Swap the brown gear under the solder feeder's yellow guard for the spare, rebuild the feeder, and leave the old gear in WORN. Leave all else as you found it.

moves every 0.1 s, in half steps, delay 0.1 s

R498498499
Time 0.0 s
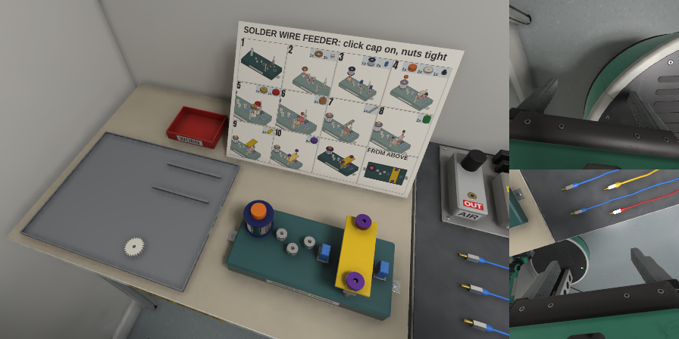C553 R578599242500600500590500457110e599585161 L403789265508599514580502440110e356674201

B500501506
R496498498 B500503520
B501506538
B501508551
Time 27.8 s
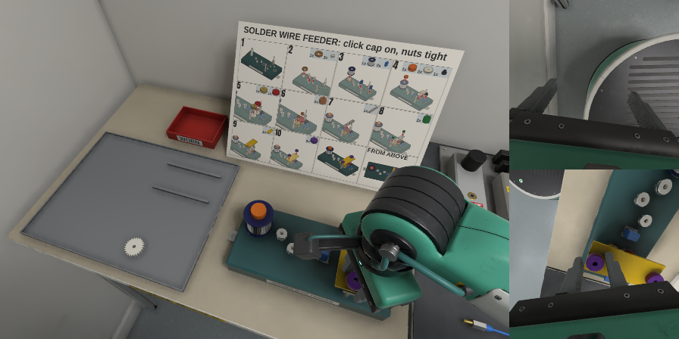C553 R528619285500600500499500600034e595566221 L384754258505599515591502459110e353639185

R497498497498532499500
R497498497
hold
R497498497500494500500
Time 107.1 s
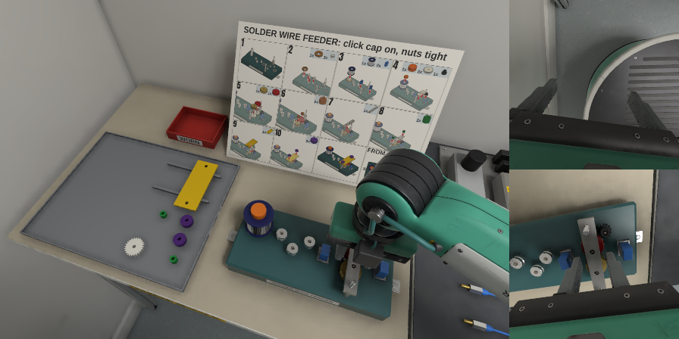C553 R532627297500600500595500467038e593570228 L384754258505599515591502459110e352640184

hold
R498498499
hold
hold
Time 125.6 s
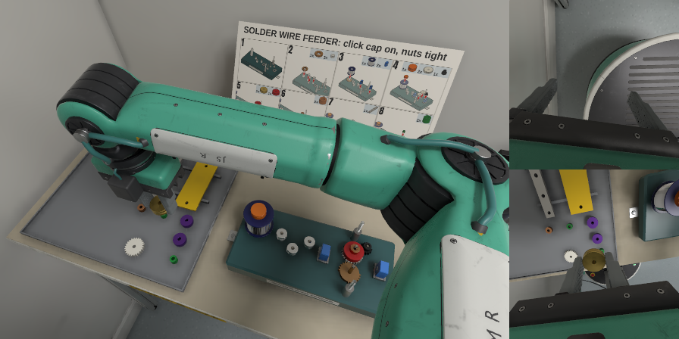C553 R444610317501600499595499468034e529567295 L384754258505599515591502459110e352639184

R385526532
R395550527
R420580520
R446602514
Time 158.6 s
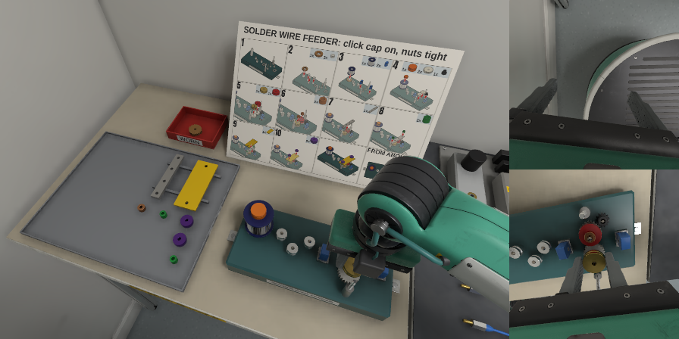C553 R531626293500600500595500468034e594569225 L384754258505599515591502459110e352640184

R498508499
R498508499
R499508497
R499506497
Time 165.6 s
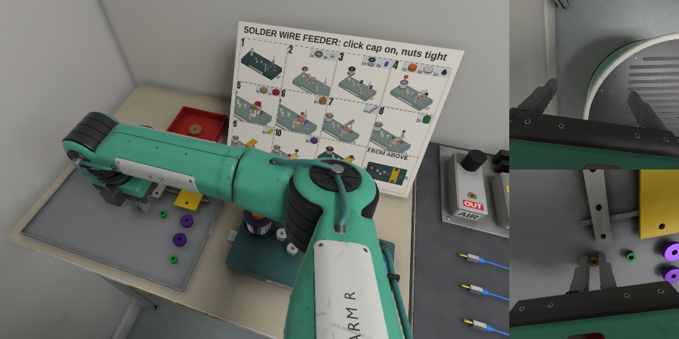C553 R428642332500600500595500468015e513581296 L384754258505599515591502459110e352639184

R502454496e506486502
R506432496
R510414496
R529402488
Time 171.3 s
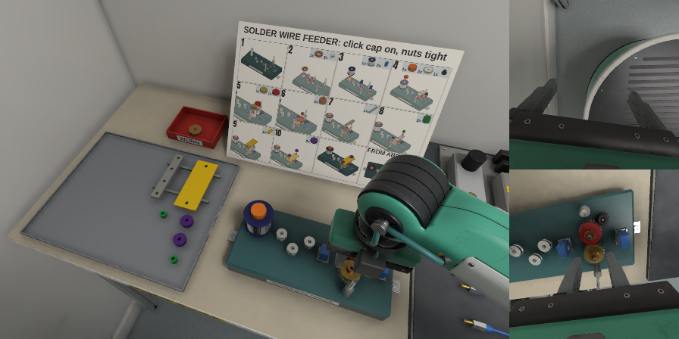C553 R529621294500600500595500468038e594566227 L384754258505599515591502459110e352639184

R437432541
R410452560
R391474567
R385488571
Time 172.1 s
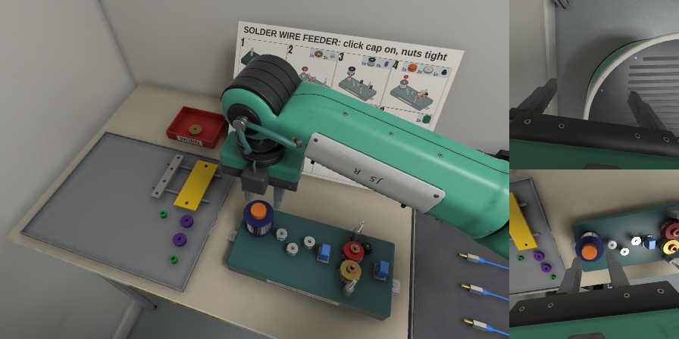C553 R488610320500600499595499468038e566567273 L384754258505599515591502459110e352639184

R387500572
R390500571
R390500571
R390504571
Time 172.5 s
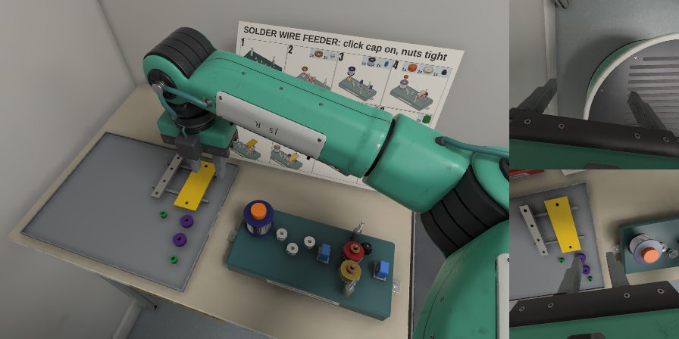C553 R464610336500600499595499468038e543566289 L384754258505599515591502459110e352639184

R392524570
R404548563
R425578549
R452600532504498502500
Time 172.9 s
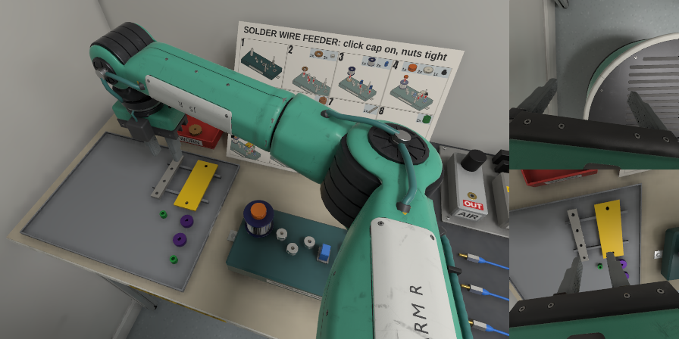C553 R442620349500600498595499468038e519569297 L384754258505599515591502459110e352639184

R478594517
R495570507
R502538501
hold
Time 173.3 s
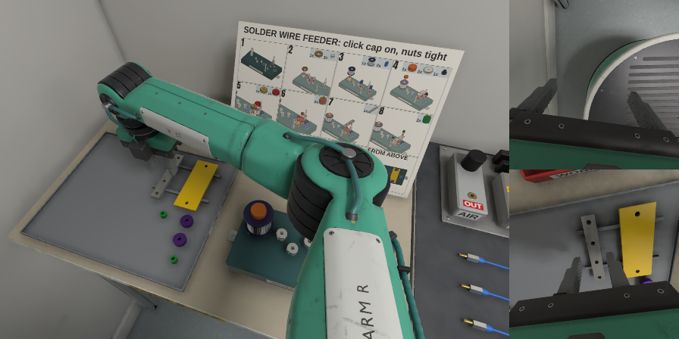C553 R439635352500600500595500468038e514576297 L384754258505599515591502459110e352639184

hold
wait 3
R503500497
R504500495
hold
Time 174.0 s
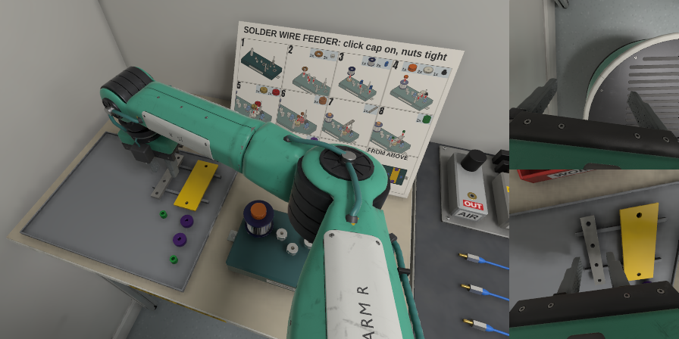C553 R439636352500600500595500468038e515577297 L384754258505599515591502459110e352639184

hold
hold
R503510499
R502520501
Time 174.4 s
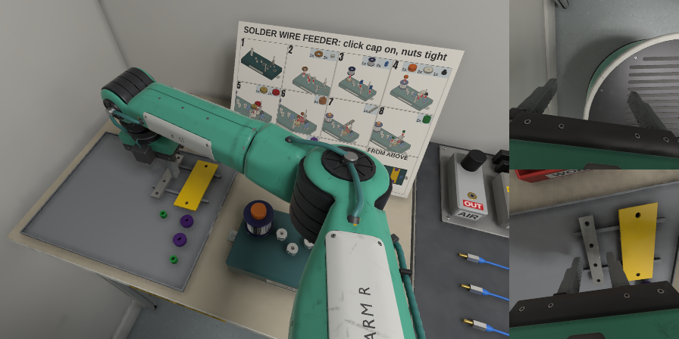C553 R440637351500600500595500468038e515577296 L384754258505599515591502459110e352639184

R500526500
R500524500
R501514498
hold
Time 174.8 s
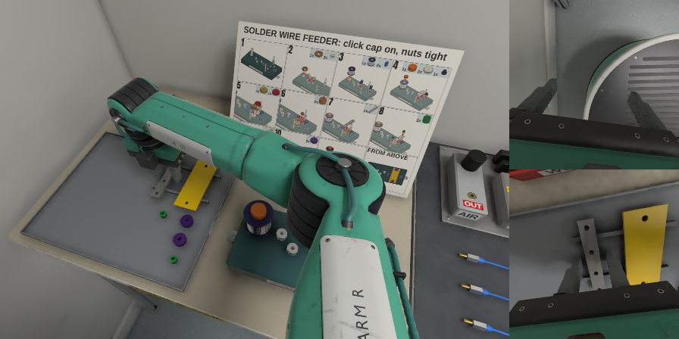C553 R440642352500600500595500468038e514579296 L384754258505599515591502459110e352639184

hold
R501498498500500500462
hold
hold
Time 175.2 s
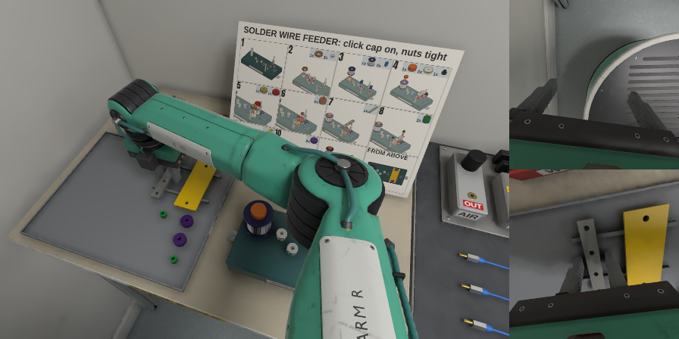C553 R439642352500600500595500468019e514579296 L384754258505599515591502459110e352639184

hold
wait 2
R502480496
R503460497
R505430498
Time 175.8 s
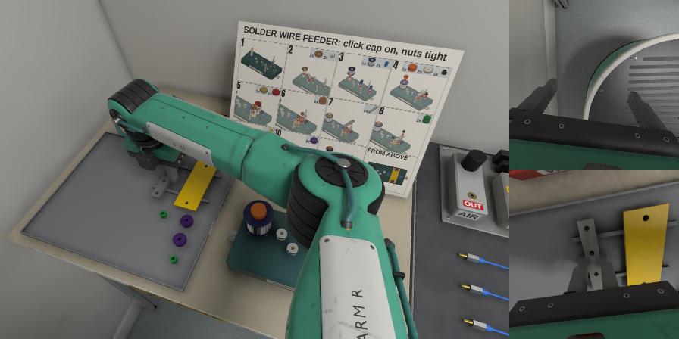C553 R439639352500600500595500468019e515577296 L384754258505599515591502459110e352639184

R509408493e515464506
R527394481
R553396468500502500500
R579416453
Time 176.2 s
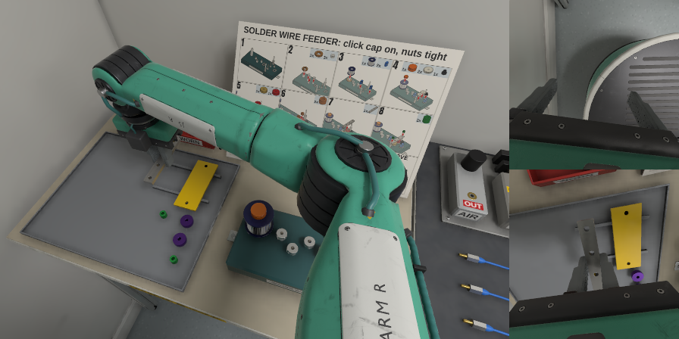C553 R444620349500600500595500468019e523569296 L384754258505599515591502459110e352639184

R599446440
R611474434498500499500
R614490431
R612498430
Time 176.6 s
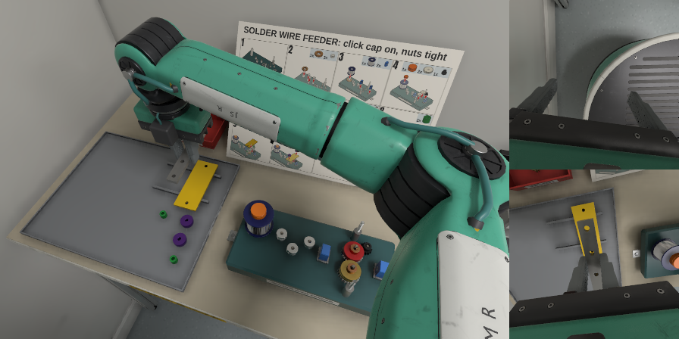C553 R465610337500600501595501468019e547566287 L384754258505599515591502459110e352639184

R612500430
R612500430
R615500429
R615500429
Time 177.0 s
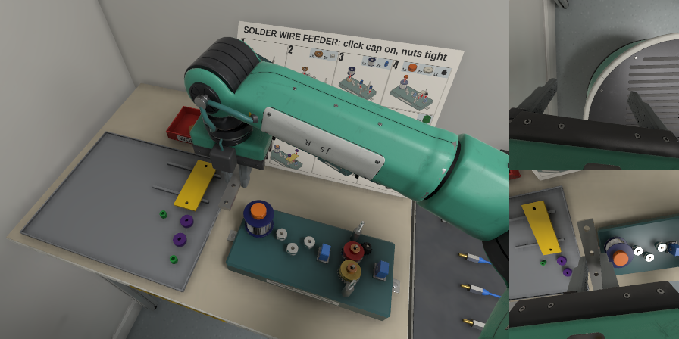C553 R489610323500600501595501468019e569566270 L384754258505599515591502459110e352639184

R614500431
R611502432
R611504432
R606512434
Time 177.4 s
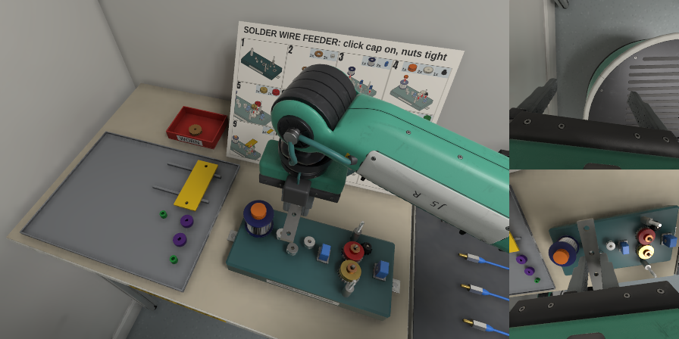C553 R513610309500600501595501468019e587565246 L384754258505599515591502459110e352639184

R597520439
R568530457
R536532476
R513522490
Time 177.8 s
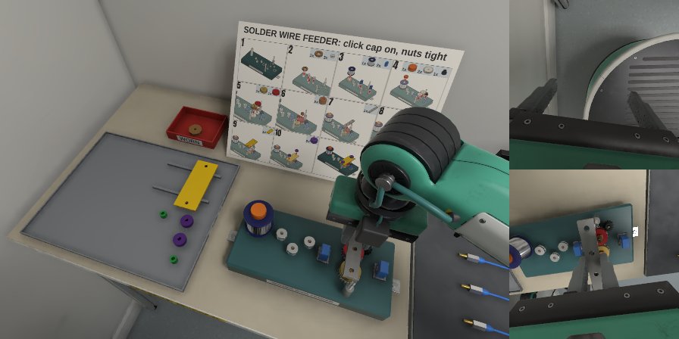C553 R531616298500600500595501468019e594565228 L384754257505599515591502459110e352639184

hold
hold
hold
hold
hold
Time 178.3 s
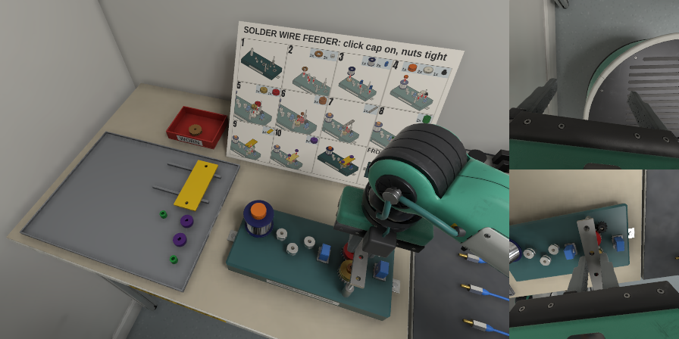C553 R533617297500600500595500468019e594565228 L384754258505599515591502459110e352639184

R496496498
R494496500
hold
hold
hold
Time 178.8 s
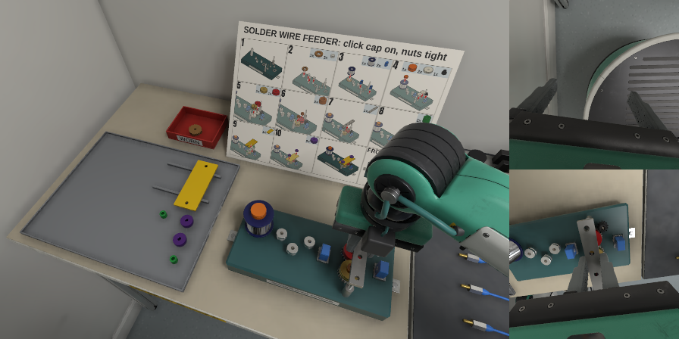C553 R532617297500600500595500468019e594565228 L384754258505599515591502459110e352639184

R499500497
R499502497
R499506497
R498508499
R498508499
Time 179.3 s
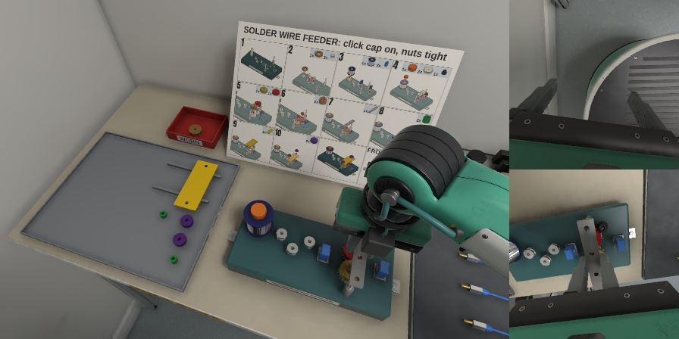C553 R532619297500600500595500468019e594566228 L384754258505599515591502459110e352639184

R496508498
R496508498
R498508499
R498510499
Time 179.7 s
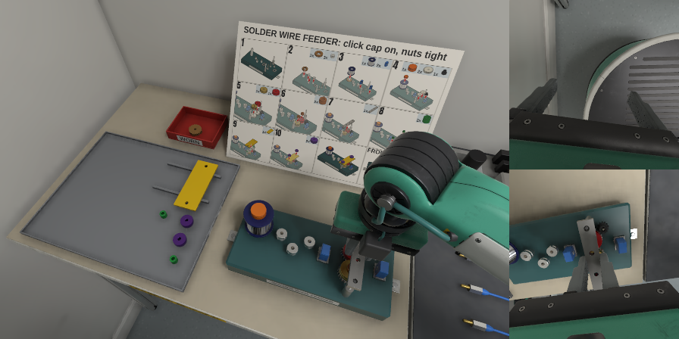C553 R532621297500600500595500468019e594567228 L384754258505599515591502459110e352639184

R498510499
R499508497
R499508497
R496510498
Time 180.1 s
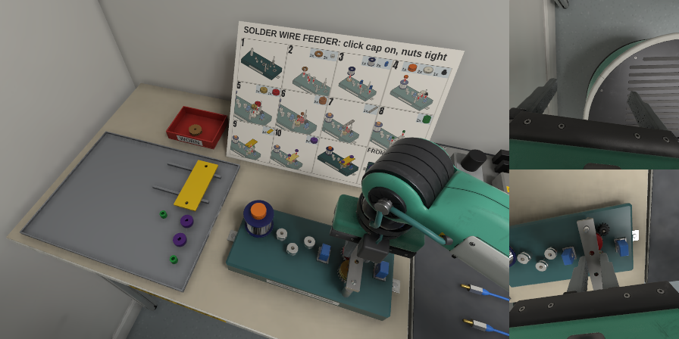C553 R532623297500600500595500468019e594567228 L384754258505599515591502459110e352639184

R496510498
R498508499
R498508499
R498510499
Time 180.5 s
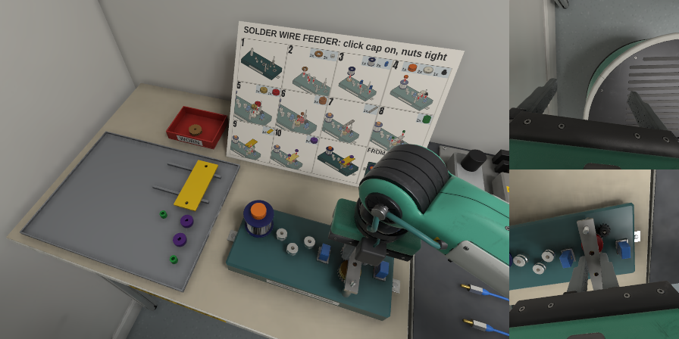C553 R532626297500600500595500468019e593568228 L384754258505599515591502459110e352639184

R499510497
R499506497
hold
hold
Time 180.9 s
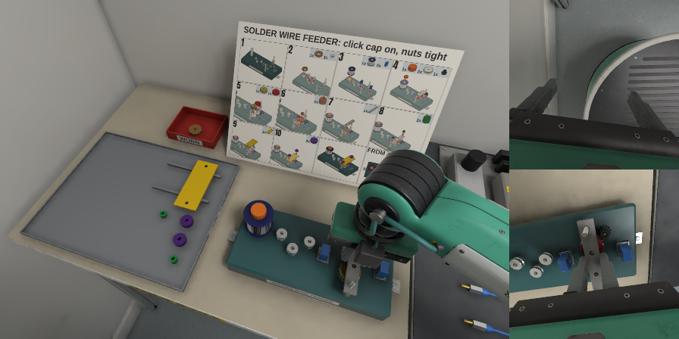C553 R532628297500600500595500468019e593569227 L384754258505599515591502459110e352639184

R496500498500500500516
hold
hold
hold
